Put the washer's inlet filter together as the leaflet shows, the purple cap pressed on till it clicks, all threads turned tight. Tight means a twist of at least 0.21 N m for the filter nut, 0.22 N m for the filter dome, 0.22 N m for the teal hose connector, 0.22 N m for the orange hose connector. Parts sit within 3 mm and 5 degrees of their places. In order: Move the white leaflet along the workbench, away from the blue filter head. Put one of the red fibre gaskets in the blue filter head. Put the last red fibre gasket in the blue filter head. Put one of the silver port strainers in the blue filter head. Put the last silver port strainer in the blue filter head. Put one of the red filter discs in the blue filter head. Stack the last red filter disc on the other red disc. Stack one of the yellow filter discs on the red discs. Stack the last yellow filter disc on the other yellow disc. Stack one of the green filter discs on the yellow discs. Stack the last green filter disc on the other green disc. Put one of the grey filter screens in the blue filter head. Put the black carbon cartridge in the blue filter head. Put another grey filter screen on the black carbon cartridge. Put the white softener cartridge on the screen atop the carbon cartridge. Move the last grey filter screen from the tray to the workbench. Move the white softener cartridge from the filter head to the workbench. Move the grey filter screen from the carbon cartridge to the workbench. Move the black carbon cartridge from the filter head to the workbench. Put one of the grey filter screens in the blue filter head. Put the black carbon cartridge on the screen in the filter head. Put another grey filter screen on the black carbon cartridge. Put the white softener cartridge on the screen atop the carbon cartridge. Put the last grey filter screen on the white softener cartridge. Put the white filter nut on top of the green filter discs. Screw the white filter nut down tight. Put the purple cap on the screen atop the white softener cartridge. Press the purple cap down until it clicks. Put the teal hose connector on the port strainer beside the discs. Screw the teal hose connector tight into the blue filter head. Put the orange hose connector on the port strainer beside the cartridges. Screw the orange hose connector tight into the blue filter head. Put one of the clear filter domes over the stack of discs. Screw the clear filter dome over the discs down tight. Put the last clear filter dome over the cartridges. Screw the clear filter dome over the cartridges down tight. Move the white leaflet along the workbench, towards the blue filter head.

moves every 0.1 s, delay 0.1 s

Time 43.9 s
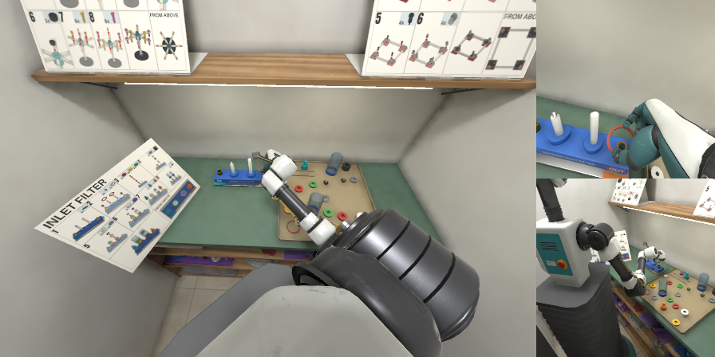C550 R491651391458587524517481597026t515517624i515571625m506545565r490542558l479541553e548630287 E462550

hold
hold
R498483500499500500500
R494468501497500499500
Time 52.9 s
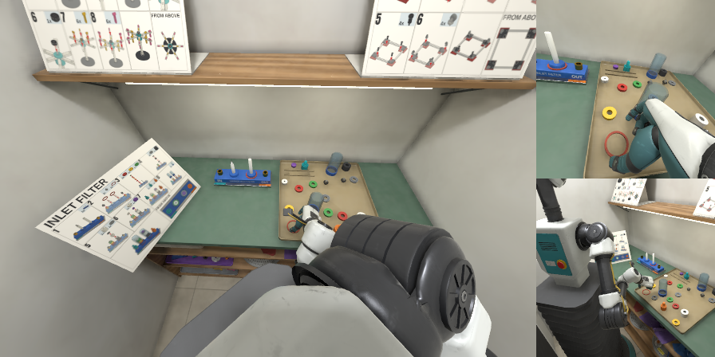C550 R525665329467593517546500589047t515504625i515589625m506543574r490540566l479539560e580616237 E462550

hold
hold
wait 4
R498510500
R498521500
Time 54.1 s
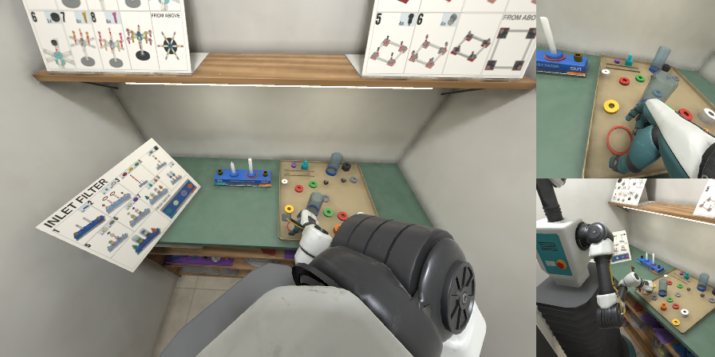C550 R525676329467593517546500589047t515504625i515589625m506543574r490540566l479539560e576618235 E462550

R499508500
hold
hold
hold
hold
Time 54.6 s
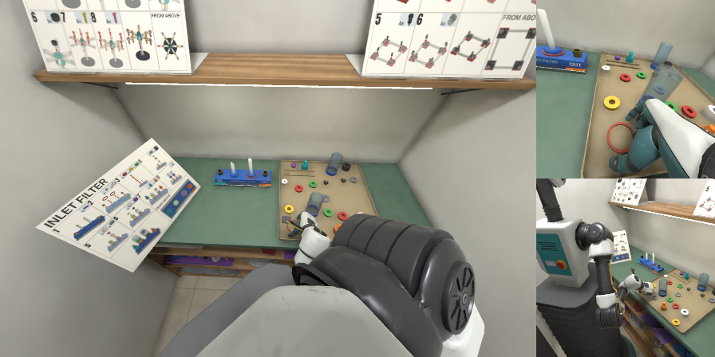C550 R525678329466593517546500589047t515504624i515589625m506543574r490540566l479539560e575619235 E462550

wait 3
Rt500504500i501495500
Rt500511500i501487500
Ri500487500
Rt500511500i500488500
Rt499510500i500495500
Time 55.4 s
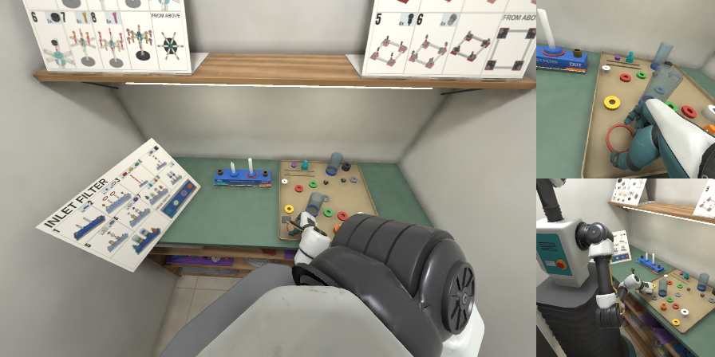C550 R525678330466593517546500589032t516513625i515577625m506543574r490540566l479539560e575619235 E462550

Rt499500500i500498500
Rt499504499i500494499m500500498r500500499l500500498
Rm500500497r500500497
R499499500t500507499i501491499m500500497l501500497
R499492500t500508499i501491499m500500497r500500497
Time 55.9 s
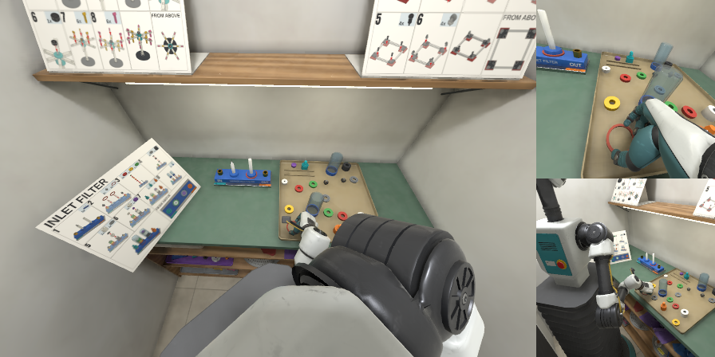C550 R525678330466593517546500589029t516515624i515574625m506543572r490540564l478539558e575619235 E462550

R498482500t500509499i501491499m500500497r500500497l501501498
R495468504500501500500t500509499i501491498m500500497l500500498
R490459508500502500500t500510499i501490498m500500497r500501498l500500498
R482455516500503500500t500512499i501489498m500500497r500501498l500500498
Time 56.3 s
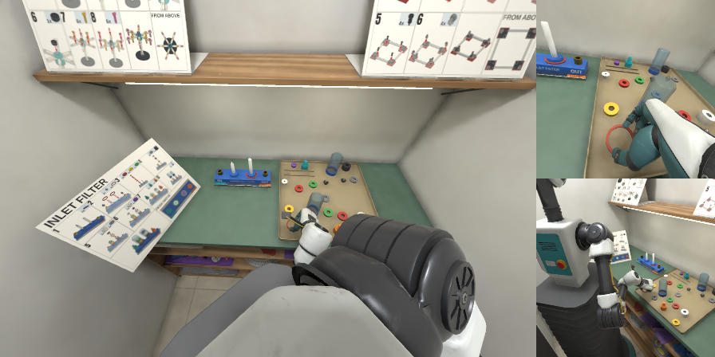C550 R524669330467593518547500588025t516517624i516571625m506543568r490540561l479540555e576618235 E462550

R474456524500503499500t500513498i501488497r500501498l500501498
R467460530500503499500t500508499i500492499m500501498r500501497l500501498
R462465534500503500500t500504499i500496499m500501498
R460470537500503500500m500501499r500501499l500501499
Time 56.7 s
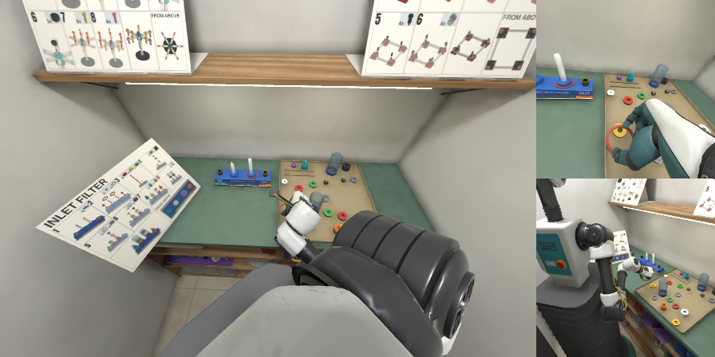C550 R512652342467593519551500586026t515517624i515571625m506544564r490541557l478541552e559631247 E462550

R459475538
R458478539500503500500m500500501
R457481540500503500500t500506499i501495499
R456483541500503500500t500507500i501493499
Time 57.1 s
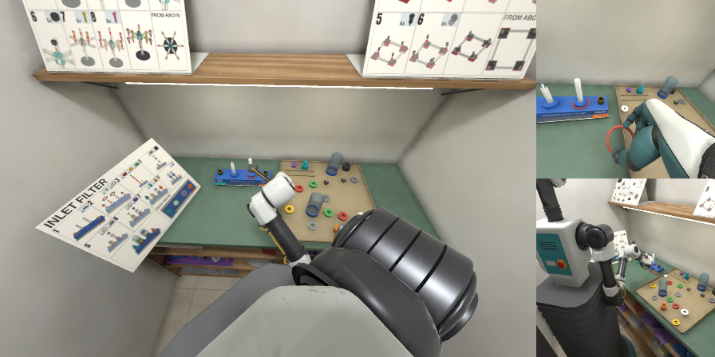C550 R498644355468593520554500584026t515517624i515571625m506544565r490542557l478541552e539636259 E462550

R456486540500503499500t500509499i501492498m500500499r500501499
R456488540500503500500t501510499i501490498l500500499
R456490540501503500500t500505499i500495499m500501498
R457493540501503500500t500507499i500493499
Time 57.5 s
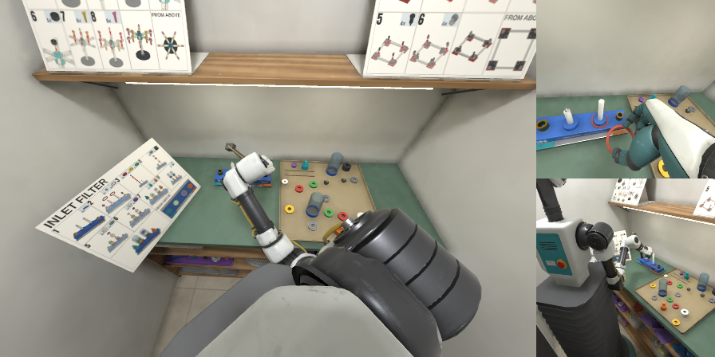C550 R481639370469593521557500582026t515517624i515571625m506544564r490543557l478541551e516634275 E462550

R457495541501503500500t500509499i501492499
R457499540500503500500t501510499i502490498
R458503539500504500500t501512498i502489497
R464509533501504501500t501513498i501487497
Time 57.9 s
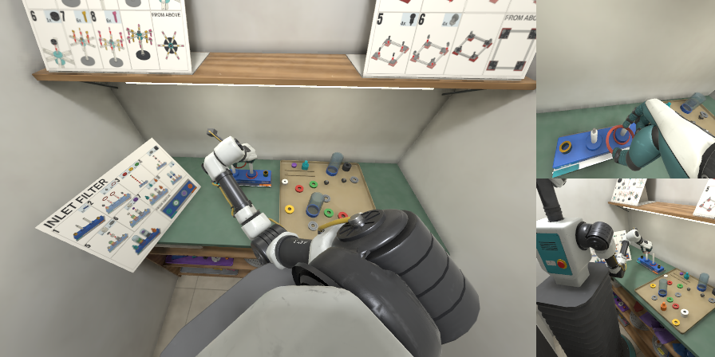C550 R462639389471593522561500579026t515517624i516571625m506545563r490543556l478541551e497623292 E462550

R473514525501504501500
R485512513i501488497
R494505505r499501499
R499501499t501511499i502490498
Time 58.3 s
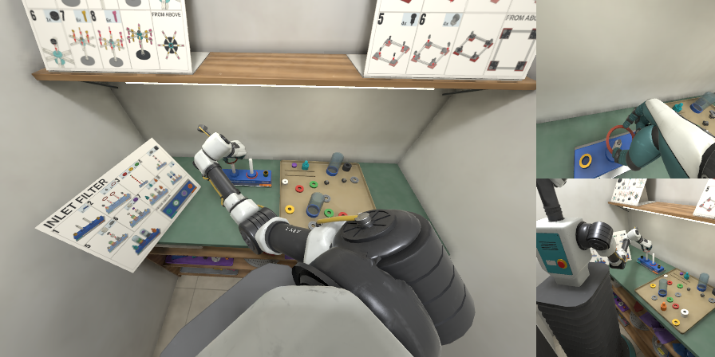C550 R455643396471593523564500577026t515517624i515571625m506545563r490543556l478541551e493617297 E462550

Rt500506499i501494499
R500499498t500505499i500496499r500499500
Rm500499501r500499501l501500501
Rm500499502
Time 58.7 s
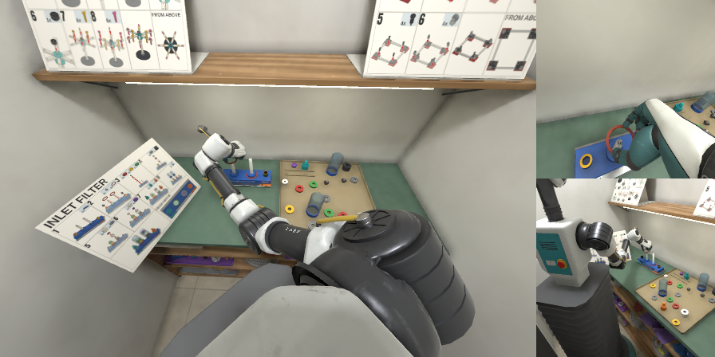C550 R455644396471593524564500577026t515517624i515571625m506545563r490543556l478541551e493617297 E462550

Rr500500501
hold
R501498498
R502497497
hold
